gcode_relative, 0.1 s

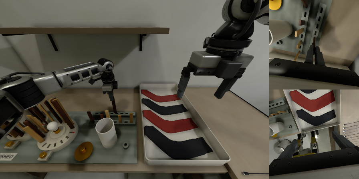R 353 -197 375, 0 0 -100, 0 -100 0, 110. L 548 151 183, 0 0 -100, 100 4 0, 7. Base. Camera 128 1 548, 82 2 -58, 2 -100 0

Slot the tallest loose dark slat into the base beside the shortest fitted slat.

T2 G91 G1 X-4.0 Y12.2 Z2.7 A-0.4 B-0.1 C3.1 S0.0
